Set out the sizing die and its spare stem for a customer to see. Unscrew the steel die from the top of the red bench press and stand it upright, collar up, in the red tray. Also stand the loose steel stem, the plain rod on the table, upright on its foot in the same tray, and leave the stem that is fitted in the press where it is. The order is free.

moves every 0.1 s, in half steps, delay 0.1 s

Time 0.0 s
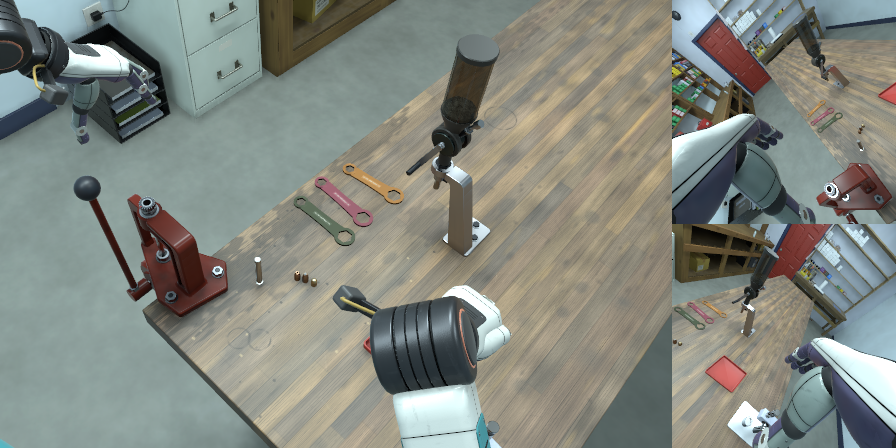C555 R539661327500600500569500573093t515490622i521603619m504605623r487605619l472601598e536657240 L430663416500600500431500427093t515510622i521397619m504395623r487394619l472398598e355669376

hold
R506500492 L500508500500508500500t500496500i500503501m500504500r500504500l500502501
R515500481 L499520502500524500500t500493500i500506502m500507500r500507500l500505503
R522498469 L498528503500532500500t500490500i500509503m500510500r500510500l500507504
R525498464 L498530503500534500500t500490500i500510503m500511500r500510500l500507503
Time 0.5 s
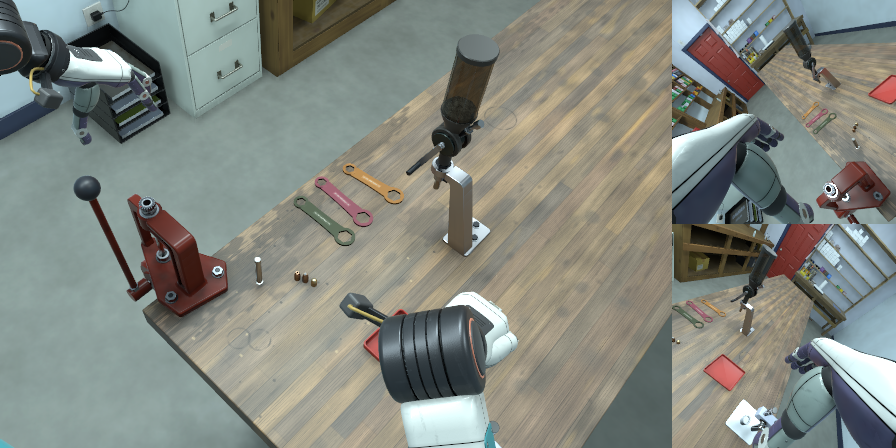C555 R541661325500600500569500573093t515490622i521603619m504605623r487605619l472601598e536657238 L430666416500600500424500436089t515504622i521401620m504400623r488400620l472402600e354670377

R528498464 L498530503500536500500t500489500i500510502m500511500r500510500l501507503
R524500468 L498532503500536500500t500489500i500510501m500511500r500511500l501507503
R518500473 L498532503500534500500t500490500i500511501m500510500r500511500l500506502
R513500480 L498530503498534499500t500493500i500505500m500505500r500510500l500507502
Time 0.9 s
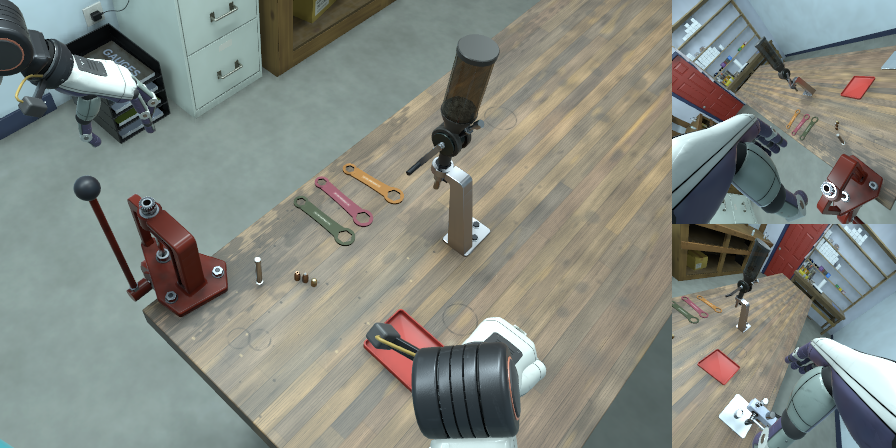C555 R546661317500600500569500573093t515490622i521603619m504605623r487605619l472601598e537660232 L430673417499600500409500458062t515491622i521414623m504415623r488414620l472411604e352675377

R507498488 L499530502498534499500t500494500i500504500m500505500r500504500l500508502
R504498495 L499532502500534500500t500495500i500502500m500504500r500503500
L498532503500536500500t500501500i500504500m500504500l500501500
L498530503500536500500t500501500l500501500
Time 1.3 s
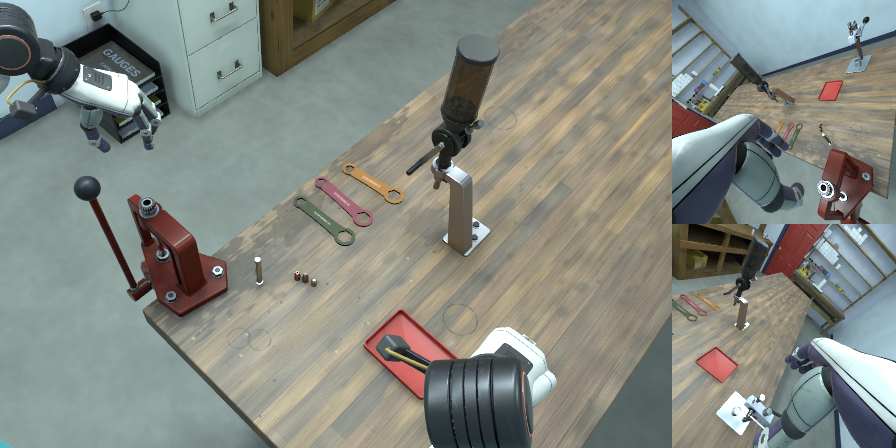C555 R548661315500600500569500573093t515490622i521603619m504605623r487605619l472601598e538661230 L429680418500600500401500483048t515483622i521420623m504421623r488421620l472420607e352678378

L499530502500534500500i500498500e503506502
L499532502500534500500t500491499i500503500m500503500e505504504
L499532502500534500500t500499500i500501500m500500499e509504505
L499532502500534500500t500497500i500501500m500501500
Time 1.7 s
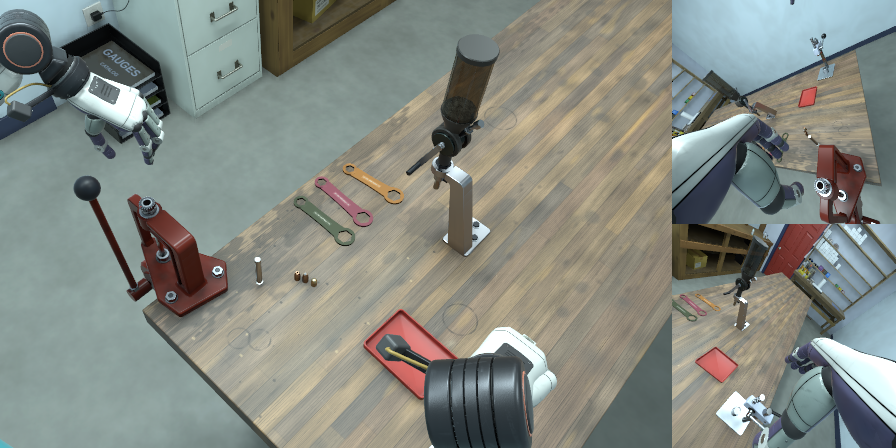C555 R548661315500600500569500573093t515490622i521603619m504605623r487605619l472601598e538660230 L429687418500600500401500510043t515481622i521422623m504424623r488422620l472420606e353680379

L500530503500536500500t500502500m500499500l501502501
L499528502500536500500m500499500
L497530500500534500500m500499500l500501500
L500532500500534500500l500499500
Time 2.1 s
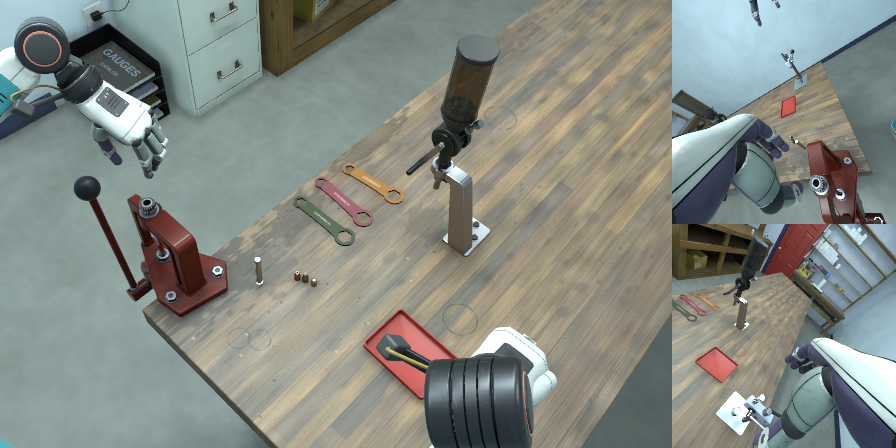C555 R548661315500600500569500573093t515490622i521603619m504605623r487605619l472601598e538661230 L429694419500600500407500536044t515482622i521422623m504423623r488422620l473422607e356682380

L500532500500534500500
L499532502500534500500l500499500
L500530500500534500500
L500530500500534500500
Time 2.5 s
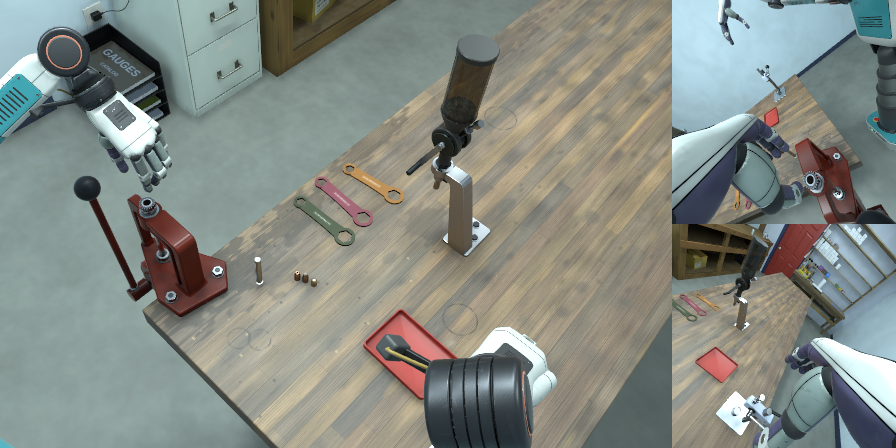C555 R548661315500600500569500573093t515490622i521603619m504605623r487605619l472601598e538661230 L429702419501600500421500562045t515482622i521422623m504423623r488422620l473421607e362684383

L500532500499526502500
L498532499
L498522499
hold
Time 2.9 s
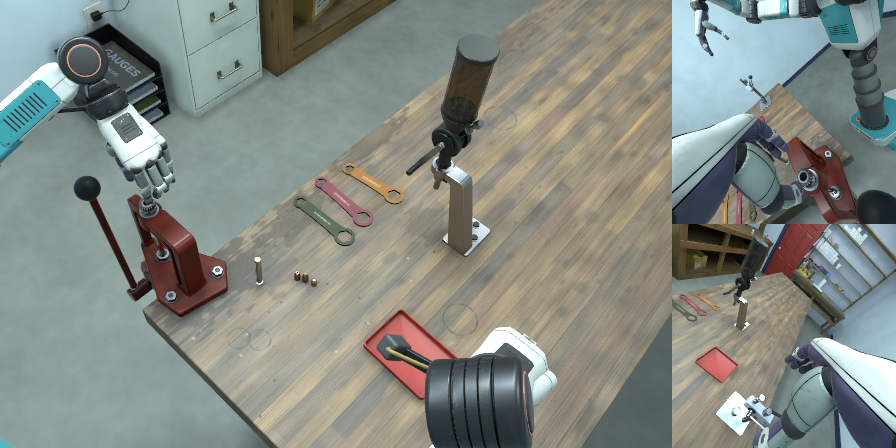C555 R548661315500600500569500573093t515490622i521603619m504605623r487605619l472601598e538661230 L429708419500600499429500571045t515482622i521422623m504423623r488422620l473421607e364686384

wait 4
R498498499 L498498499
hold
hold
L500502500i500502500r500501500
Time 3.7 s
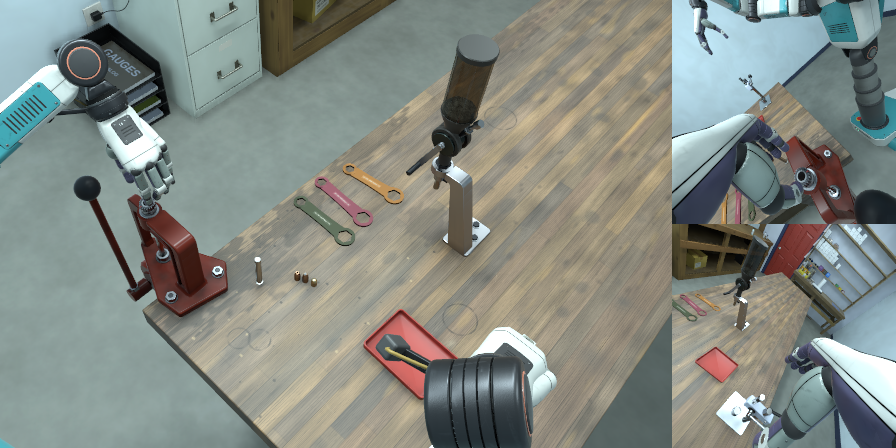C555 R548661315500600500569500573093t515490622i521603619m504605623r487605619l472601598e538661230 L429709419500600499429500570045t515482622i521422623m504423623r488422620l473421607e363686384

L499516502t500496500i500505500m500504500r500504500l500504501
L499532502t500495500i500506500m500505500r500505500l500505501e491508498
L498540503m500505500r500505500e490510497
L499542502t500497500i500504500m500501500e491512498
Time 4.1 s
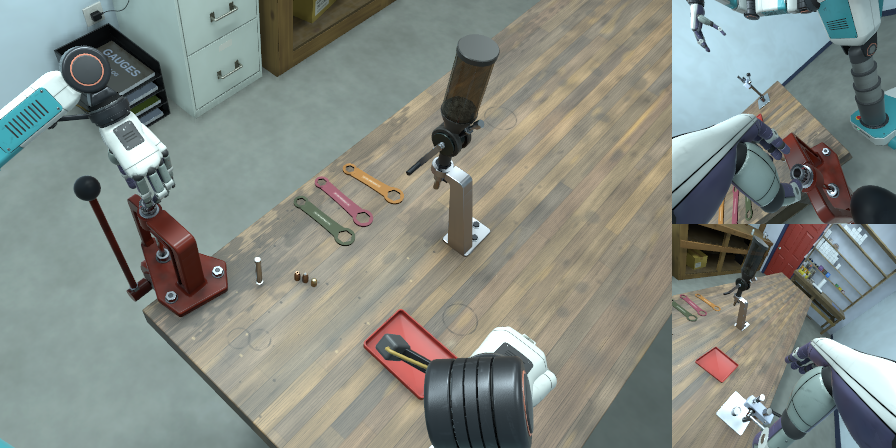C555 R548661315500600500569500573093t515490622i521603619m504605623r487605619l472601598e538660230 L429713420500600500429500570037t515479622i521428623m504427623r488426620l473425608e363687383

L499536502t501488497i500507499m500503499l500501500e491512498
L499526502t500499500i500499500m500501500
L497514500i500497500
hold
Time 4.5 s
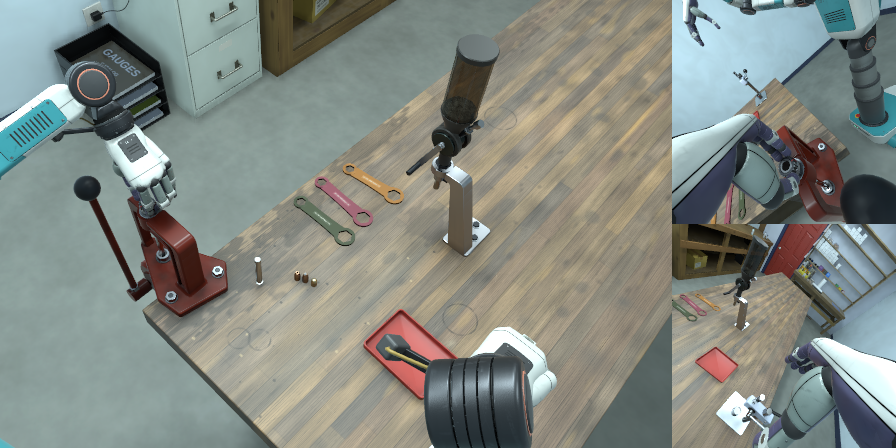C555 R548661315500600500569500573093t515490622i521603619m504605623r487605619l472601598e538660230 L428721420500600499429500570030t515474621i521430623m504429623r488428620l473426608e361690383

hold
hold
L501498498501496498500t500497500i500504500m500503500r500504500l500505500
L501498498501488498500t500495500i500505500m500505500r500506500l500506500
L500500500500464500500i500505500r500506500l500506500
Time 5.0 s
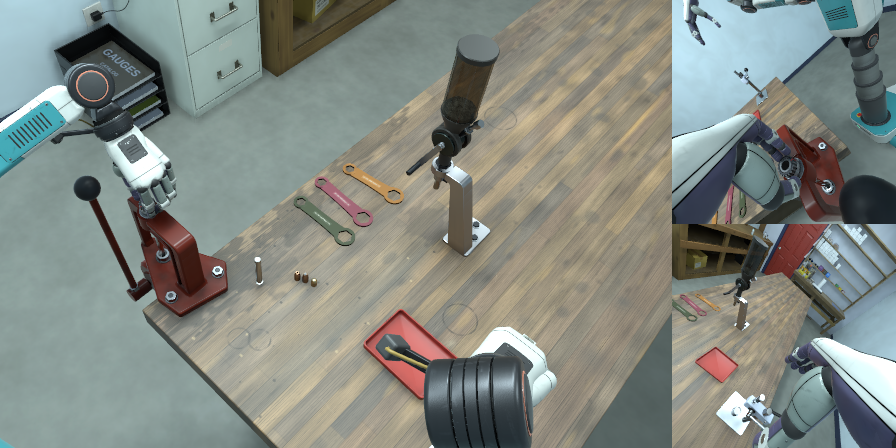C555 R548661315500600500569500573093t515490622i521603619m504605623r487605619l472601598e538660230 L429721420500600500427500569029t515475622i521430623m504430623r488430620l472429608e360690383

L500500500500438500500t500496500i500506500m500505500r500506500l500505500
L498498499500414500500t500496500i500504500m500505500
L498498499500398500500t500496500i500501500m499500500
L500498500500396500500t501493498i499507499m500502499r500503500l500504500
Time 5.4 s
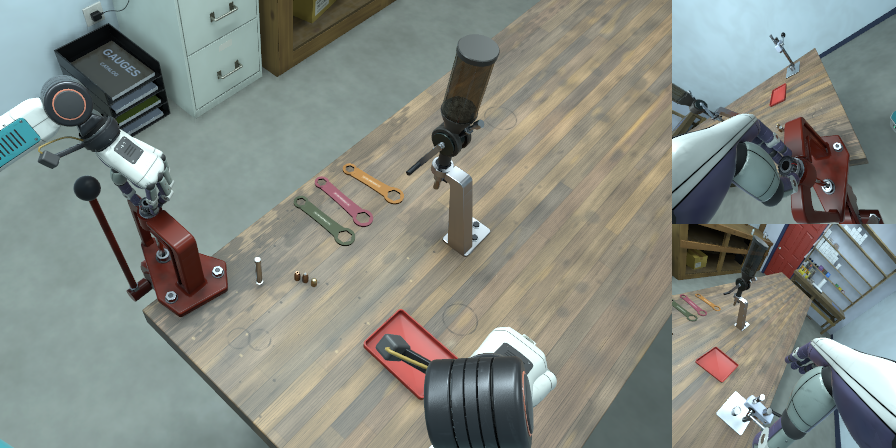C555 R548661315500600500569500573093t515490622i521603619m504605623r487605619l472601598e538660230 L429721420499600500403499524022t515471622i522433623m504435623r488437620l472435608e350691379

L500498500501400498500t503479491i499515496m500506497r500503500
L501498498501404498500t505469484i499521494m501510496
L500498503501404498500t504471486i499519494
L501498506501402498500t506470486i498519495m501513496r500502500l500501500
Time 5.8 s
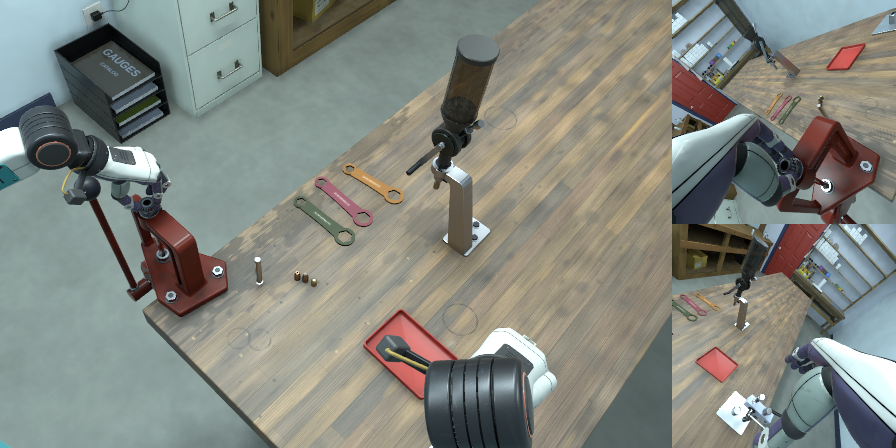C555 R548661315500600500569500573093t515490622i521603619m504605623r487605619l472601598e538660230 L429721419500600500417499444017t513468621i523437623m504434623r488440620l472439608e338693372

Re500500500 L501498506500400500500e519488512
L501498506500398500500t507474488i497517495m501511496
L499498504502394501500t505479491i497513496m501507497
L499498504500390503500t504484494i498509498m500505498
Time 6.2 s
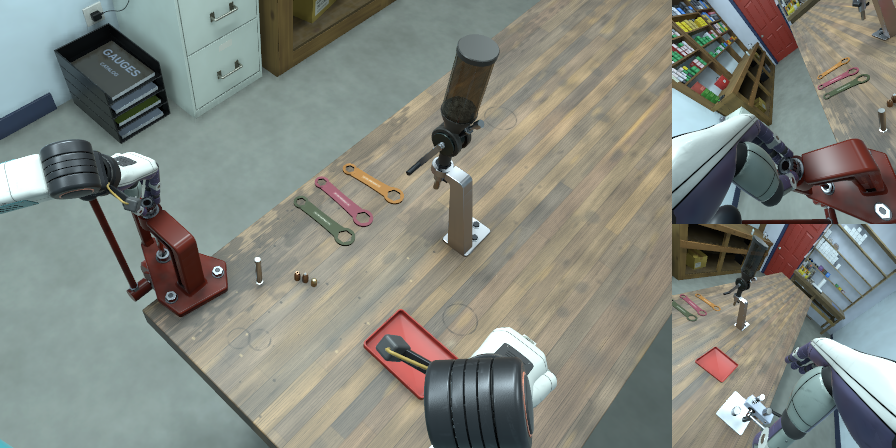C555 R548661315500600500569500573093t515490622i521603619m504605623r487605619l472601598e538660230 L430721420501600500470500405017t515469622i522437623m504436623r488442620l472439608e341691374

L499498504499388502500t502489497i498506499m500503499e588476540
L498498503500394500500t500491497i499504499m500502499
L497500500502408501500t499492497e580470524
L499502502500420503500t500490496e567444511
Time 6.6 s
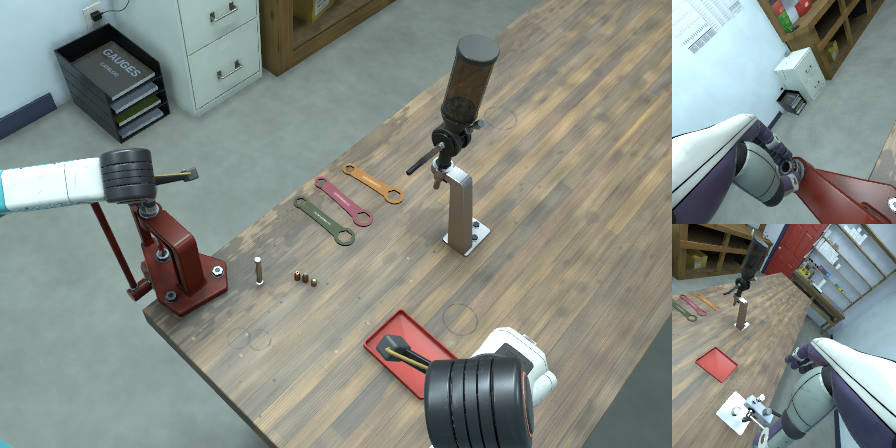C555 R548661315500600500569500573093t515490622i521603619m504605623r487605619l472601598e538660230 L430721421501600500554500416019t516471622i521437623m504436622r488442620l472439608e363685383

L497500500499422502500t501485495i500506499m501503499e563420500
L496498499499414502500t502477491i500511497m501506498e570414494
R497498500 L494496501500412500500t503469486i499515495m500508497e570426491
L496492502500436500500m500508497e550452491
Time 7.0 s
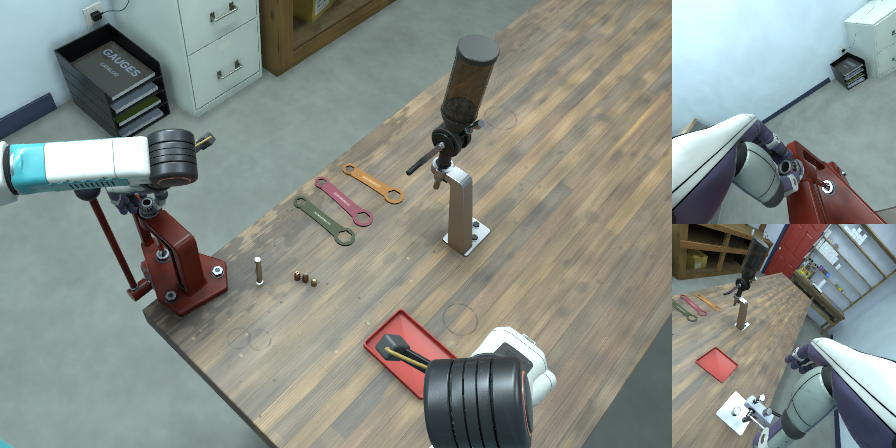C555 R548661315500600500569500573093t515490622i521603619m504605623r487605619l472601598e538660230 L429721421500600500593500464018t516470621i521438623m504436622r488442620l472439608e377668382

R498498499 L497490500500464500500t503468485i499516495m500509497e532474494
Lt503469486i500515496
Lt502472488i500513497m501508497
R497500498 L495494496500500500500t501477490i499511497m501507497
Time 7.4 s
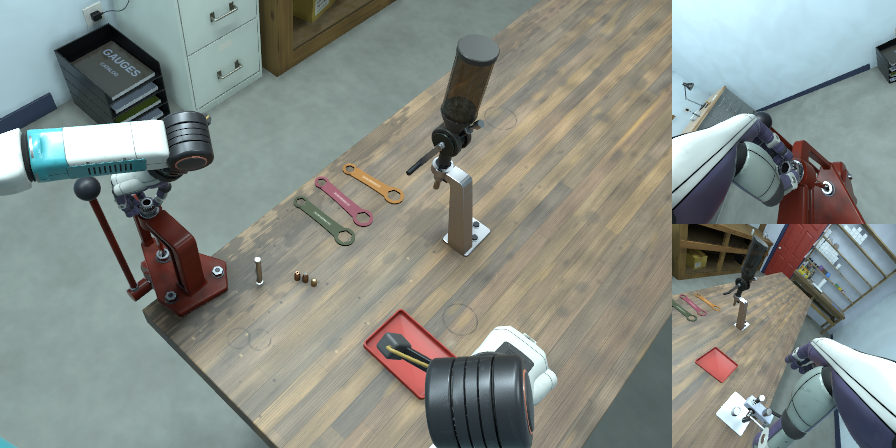C555 R548661315500600500569500573093t515490622i521603619m504605623r487605619l472601598e538660230 L429720421500600500598500480017t517469622i522439623m504436623r488442620l472439608e381665382

Lt499483493i499508498m501506498
L497496498t499487496i499504499m500504499
Lt499492497i500502499m500502499
L498500496498504499500t500497500i500501500m500501500
R498498499 L499502494498510499500t500499500i500499500m500499500
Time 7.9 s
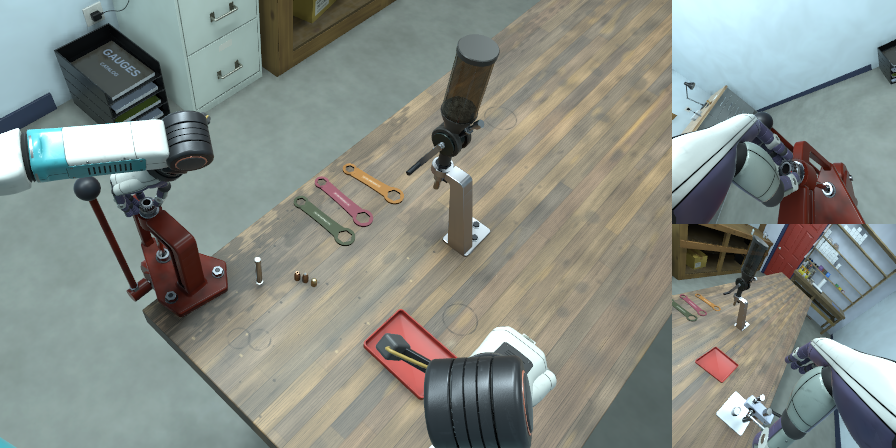C555 R548661315500600500569500573093t515490622i521603619m504605623r487605619l472601598e538661230 L429720421499600501598501481019t516471622i521439623m504436623r488442620l472439608e381665382

L501504496498522499500t500499499r500499500l500499500
L501504496498538499500t500499499i500499500m500498500r500498500l500498500
L501504498498564499500t499500499i500499500m500498500r500498500l500498500
L501502498498586499500t499502499i500497500m500496500r500496500l500496500e435504490
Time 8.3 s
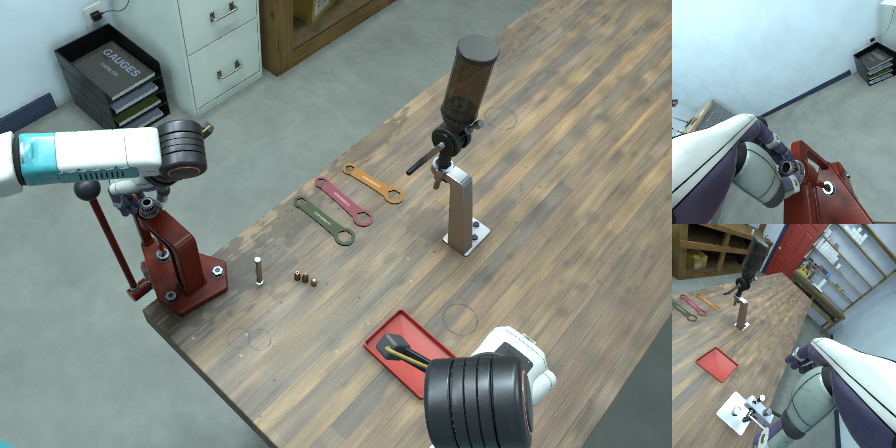C555 R548661315500600500569500573093t515490622i521603619m504605623r487605619l472601598e538661230 L429720421500600500588500453022t517473622i521437623m504434623r488440620l472438608e375665381

L500500497500600500500t498506500i500491500m500493500r500492500l500490500
L501500496501608498500t498505500r500489500
L500498493500612497500t498502500i500496500m500498500l500494500
L499498494498612499500t499499500m500501500l500497500
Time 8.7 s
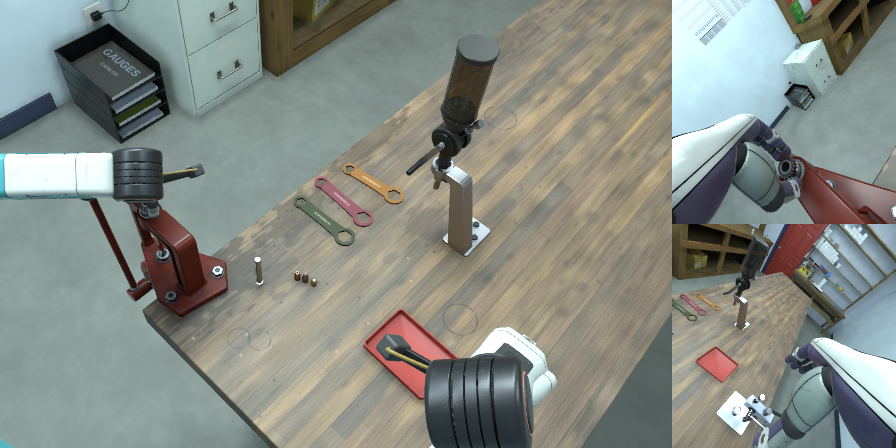C555 R548661315500600500569500573093t515490622i521603619m504605623r487605619l472601598e538661230 L429721420500600500539500408035t516478622i521429623m504428623r488431620l472429608e361669379

R502500501 L501500498500612500500
R502500501 L502500501501610498500
R500498500 L498498499500604497500t500499500
L498498499500598497500
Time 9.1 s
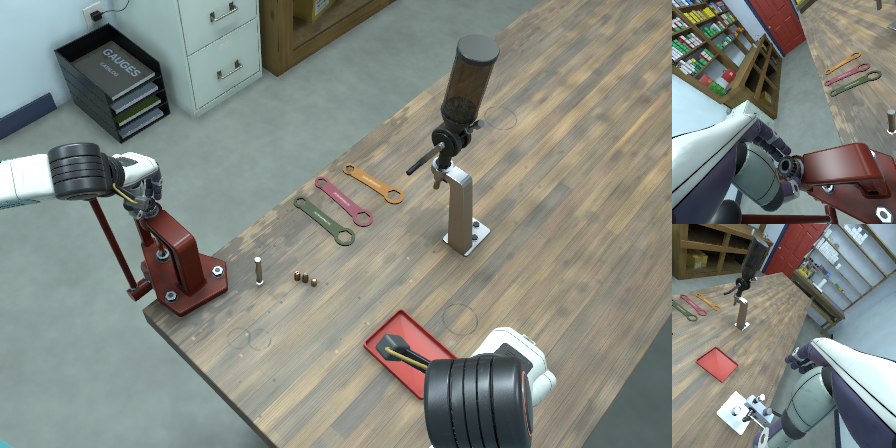C555 R548661315500600500569500573093t515490622i521603619m504605623r487605619l472601598e538661230 L429721420499600500459499409032t515477622i521429623m504429623r488428620l472427608e342682373

L498498499500596497500
R500500497 L498498499500594497500
L497498500500592497500
L497498500500592497500
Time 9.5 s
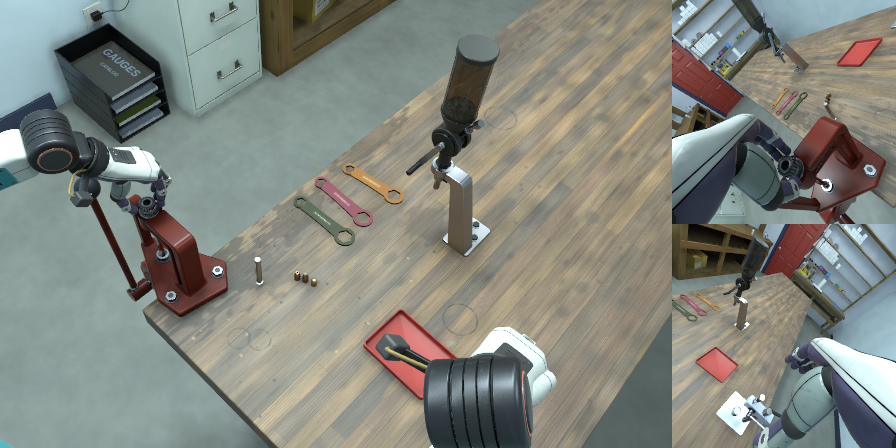C555 R548661315500600500569500573093t515490622i521603619m504605623r487605619l472601598e538661230 L429721420499600500406499467032t515476622i521429623m504429623r488428620l472427608e338687371

R500500500 L497498500500592500500
L500498500500600500500
L500498500500604500500
L500500500501598498500
